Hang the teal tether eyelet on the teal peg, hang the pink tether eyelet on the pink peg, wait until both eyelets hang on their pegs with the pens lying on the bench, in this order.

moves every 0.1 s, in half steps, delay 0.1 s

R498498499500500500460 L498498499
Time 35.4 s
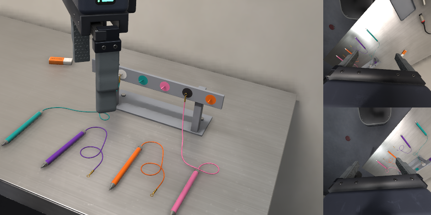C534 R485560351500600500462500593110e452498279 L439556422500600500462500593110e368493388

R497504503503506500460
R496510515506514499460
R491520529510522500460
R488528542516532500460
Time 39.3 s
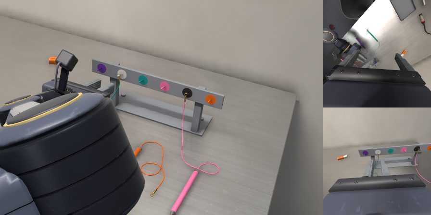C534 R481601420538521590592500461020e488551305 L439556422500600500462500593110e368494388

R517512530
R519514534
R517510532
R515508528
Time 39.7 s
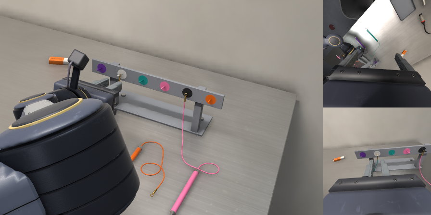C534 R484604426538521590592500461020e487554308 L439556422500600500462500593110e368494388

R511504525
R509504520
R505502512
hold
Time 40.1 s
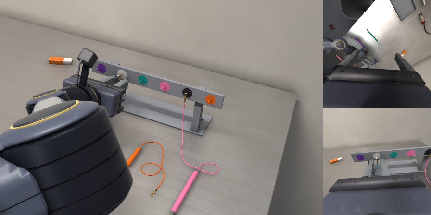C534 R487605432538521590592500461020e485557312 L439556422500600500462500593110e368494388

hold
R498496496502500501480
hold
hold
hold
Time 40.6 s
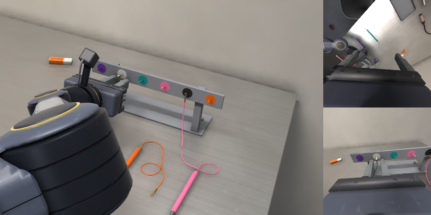C534 R487605432538521590592500461020e485558312 L439556422500600500462500593110e368494388

hold
hold
hold
hold
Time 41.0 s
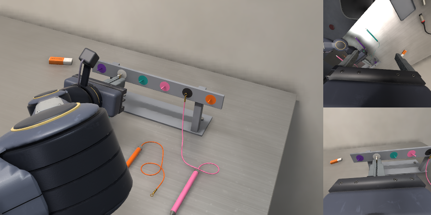C534 R487605432538521590592501461002e485558312 L439556422500600500462500593110e368494388

R495496491
R493494484
R493492474
R499492470
R518494468
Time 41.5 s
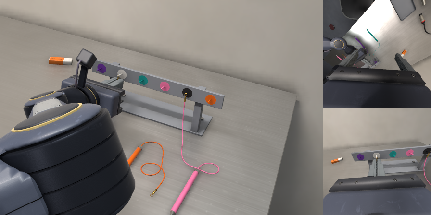C534 R486605429538521590592501461002e486557310 L439556422500600500462500593110e368494388

R537496474
R545498477
R544498482
R532500493
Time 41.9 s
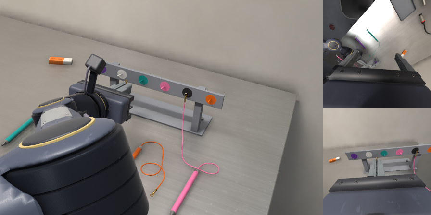C534 R492604424538521590592501461002e489556304 L439556422500600500462500593110e368494388

R520500504e500500500
R509500505
hold
hold
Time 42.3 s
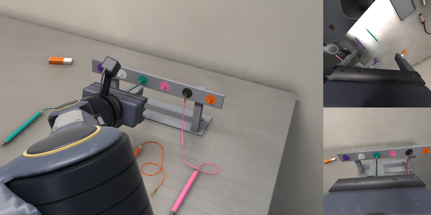C534 R497605424538521590592500461002e490557303 L439556422500600500462500593110e368493388

hold
R498498499
R499498502
R500498503
R502498504
R502500507
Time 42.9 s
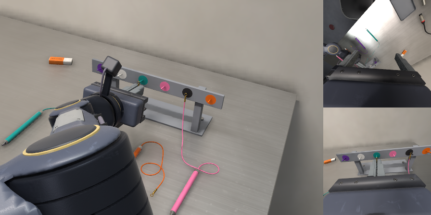C534 R498605424538521590592501461002e490557303 L439556422500600500462500593110e368493388

R502500507
R502500507
R503500505
hold
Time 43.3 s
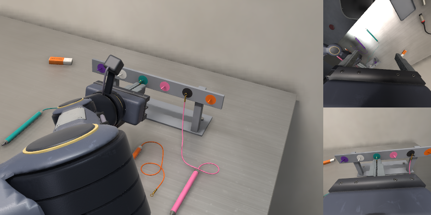C534 R498605426538521590592501461002e489558305 L439556422500600500462500593110e368493388

R500498500
hold
hold
R500498497500500500518
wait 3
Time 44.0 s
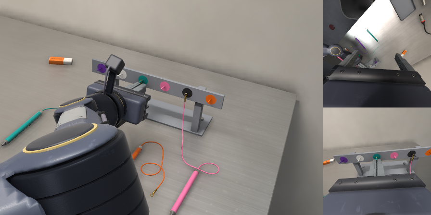C534 R499605427538521590592501461002e489558305 L439556422500600500462500593110e368493388

hold
hold
R496498492
R493496484
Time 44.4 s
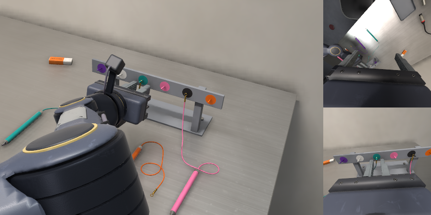C534 R499605427538521590592501461020e489558305 L439556422500600500462500593110e368493388

R490492471
R489488460
R504490457
R532494461
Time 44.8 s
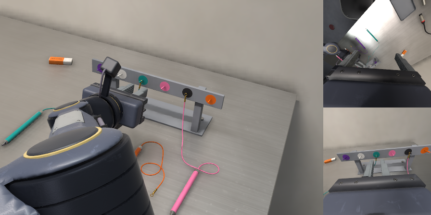C534 R497604422538521590592501461020e491556301 L439556422500600500462500593110e368493388

R558496465
R571498468
R570498469
R561498470
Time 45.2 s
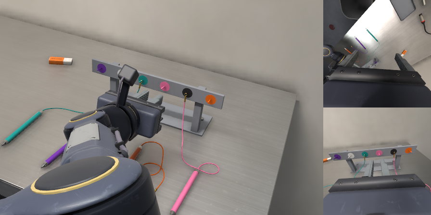C534 R507604415538521590592501461020e494557292 L439556422500600500462500593110e368493388

R549498476
R532498483
R519498490
hold
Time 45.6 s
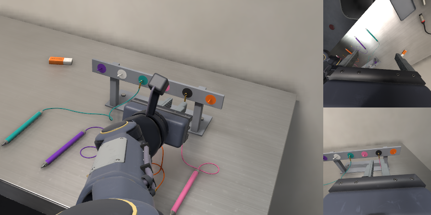C534 R518604410538521590592501461020e496559286 L439556422500600500462500593110e368493388

hold
hold
R501502508
R506504518
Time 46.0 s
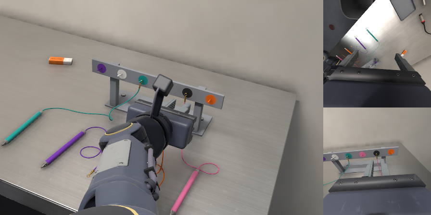C534 R519604410538521590592501461020e497559285 L439556422500600500462500593110e368493388

R508504525e494508529
R510504526500500497500
R508504522
R506504518
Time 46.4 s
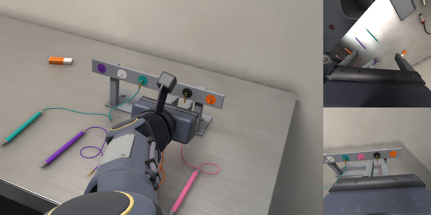C534 R520605415538521590592500461020e496561290 L439556422500600500462500593110e368493388

R504500508
hold
hold
R500498497500500500480
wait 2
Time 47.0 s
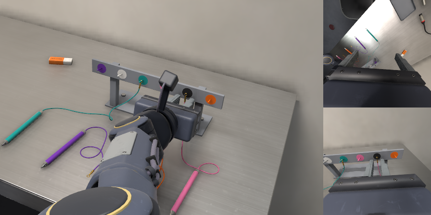C534 R521606417538521590592499461020e495563292 L439556422500600500462500593110e368493388

hold
hold
hold
hold
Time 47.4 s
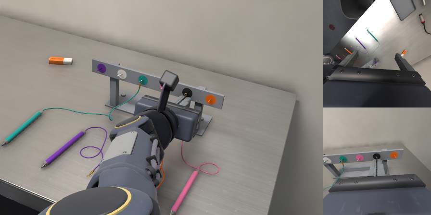C534 R522606417538521590592499461002e495562292 L439556422500600500462500593110e368493388

hold
R495496491
R491492482
R486492476
R479492478
R466494490
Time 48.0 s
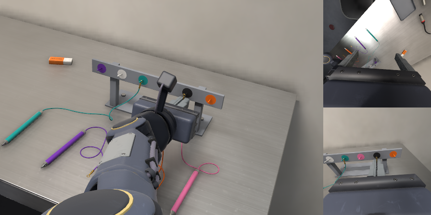C534 R520605415538521590592499461002e496561290 L439556422500600500462500593110e368493388

R457496508
R452498517
R456498518
R472500518
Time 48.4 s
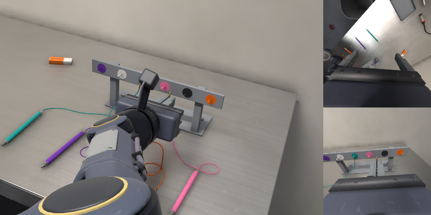C534 R512604415538521590592500461002e495558292 L439556422500600500462500593110e368493388

R488500518
R497500510
hold
hold
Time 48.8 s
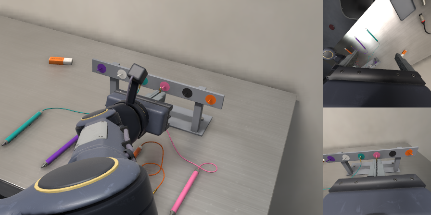C534 R509605419538521590592499461002e493558296 L439556422500600500462500593110e368493388

R500498497
hold
R500498500
R502500501
R502500504
R502500504
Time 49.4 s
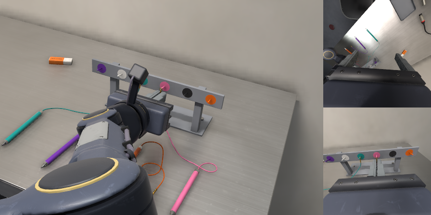C534 R509605420538521590592499461002e493559296 L439556422500600500462500593110e368493388

R502498507
R504500508
R502500507
R503500505
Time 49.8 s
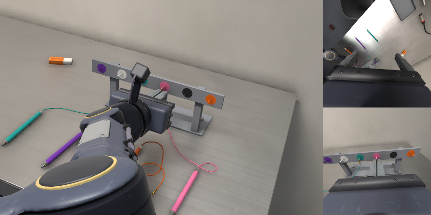C534 R510605422538521590592499461002e493560298 L439556422500600500462500593110e368493388

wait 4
R498498499500500500518
hold
hold
hold
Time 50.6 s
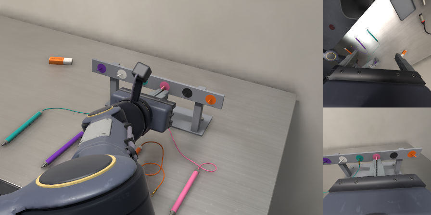C534 R510605422538521590592499461002e492560299 L439556422500600500462500593110e368493388

hold
hold
hold
hold
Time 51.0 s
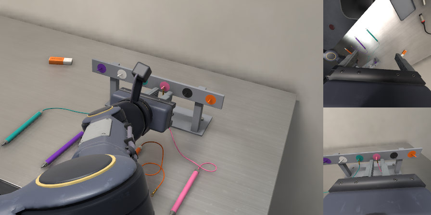C534 R510605422538521590592499461020e492560299 L439556422500600500462500593110e368493388

R495496491e500492497
R489494478e503488487
R484488463500500500540e507482472
R481480448500500500540e509474461
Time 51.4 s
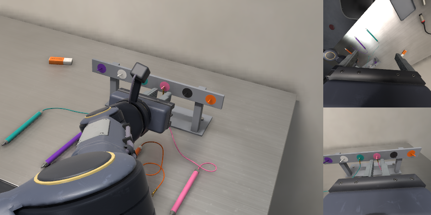C534 R509605421538521590592500461020e493559297 L439556422500600500462500593110e368493388

R476468441500500500540e506460455
R474452437500500500540e502448447
R474442440500500500540e495440449
R478440445500500500529e490440455
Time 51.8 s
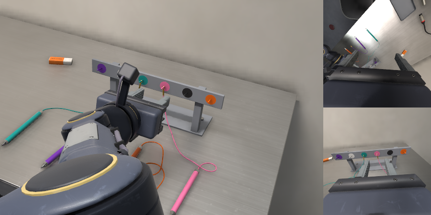C534 R505599410538521590592500461051e494551288 L439556422500600500462500593110e368493388

R480448458e488448464
R487460469e490462471
R493476481e494480482
Re498492493
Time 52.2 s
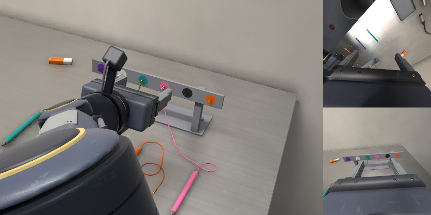C534 R501589401538521590592500461080e492540280 L439556422500600500462500593110e368493388

R497498497
hold
hold
hold
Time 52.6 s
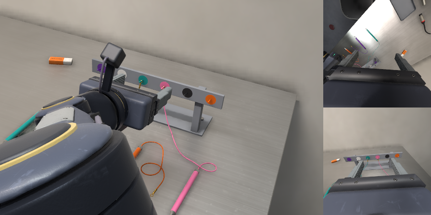C534 R501588400538521590592500461080e492539279 L439556422500600500462500593110e368493388

hold
hold
hold
hold
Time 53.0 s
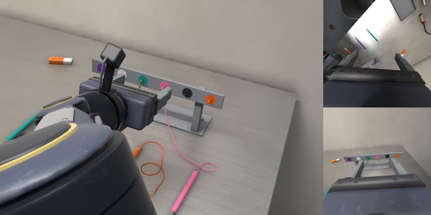C534 R501588400538521590592500461080e492539279 L439556422500600500462500593110e368493388

hold
hold
hold
hold
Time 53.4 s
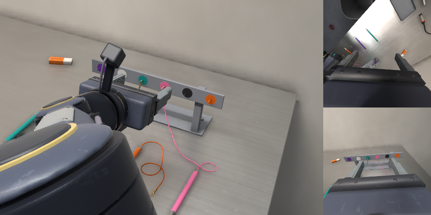C534 R501588400538521590592500461080e492539279 L439556422500600500462500593110e368493388

hold
hold
hold
hold
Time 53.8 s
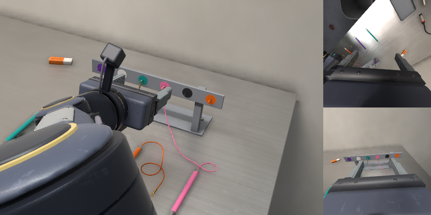C534 R501588400538521590592500461080e492539279 L439556422500600500462500593110e368493388

hold
hold
hold
hold
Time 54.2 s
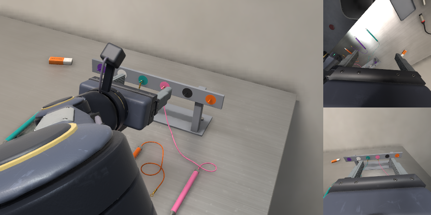C534 R501588400538521590592500461080e492539279 L439556422500600500462500593110e368493388

hold
hold
hold
hold
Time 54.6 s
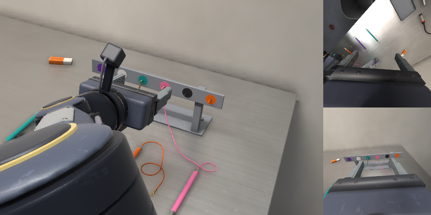C534 R501588400538521590592500461080e492539279 L439556422500600500462500593110e368493388

hold
hold
hold
hold
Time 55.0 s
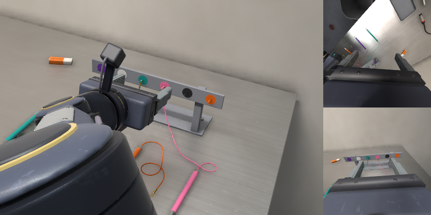C534 R501588400538521590592500461080e492539279 L439556422500600500462500593110e368493388

hold
hold
hold
hold
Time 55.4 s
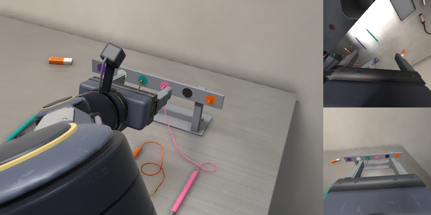C534 R501588400538521590592500461080e492539279 L439556422500600500462500593110e368493388

hold
hold
hold
hold
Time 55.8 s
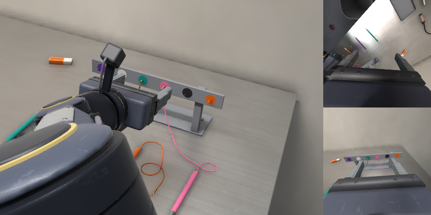C534 R501588400538521590592500461080e492539279 L439556422500600500462500593110e368493388

hold
hold
hold
hold
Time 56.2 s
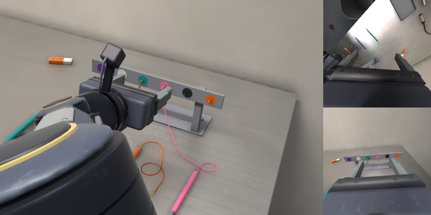C534 R501588400538521590592500461080e492539279 L439556422500600500462500593110e368493388

done
